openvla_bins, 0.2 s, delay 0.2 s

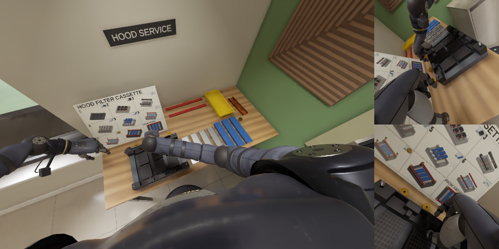R -204 110 736, 1 54 84, -38 -78 50, 20, tips 16 22 124, 16 71 125, 7 43 70, -10 41 61, -22 40 54. L -433 155 623, 0 53 85, -93 32 -20, 40, tips 15 -9 124, 15 -84 126, 6 -44 74, -10 -40 66, -21 -39 60. Base. Head -18 58. Camera 748, 0 -53 -85

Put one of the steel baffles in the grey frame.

143 122 121 128 118 113 78 128 127 128 129 129 128 127 128 129 128 128 128 128 129 129 128 128 128 128 128 128 105 128 128 128 128 128 128 128 128 128 128 128 128 128 128 128 128 128 128 128 128
